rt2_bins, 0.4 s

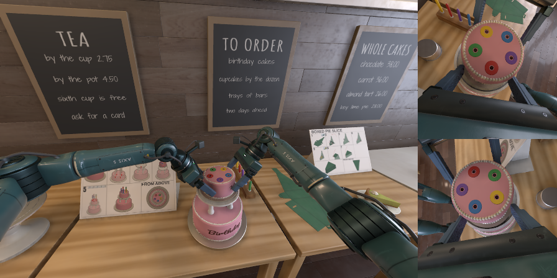R 565 15 216, -22 57 -79, 93 36 1, 97. L 522 103 216, 31 -53 -79, -86 -52 1, 97. Base. Camera 121 18 574, 90 17 -40, 19 -98 0

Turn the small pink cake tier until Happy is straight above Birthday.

0 128 128 133 128 128 128 36 128 128 133 128 128 128 37 128 128 128
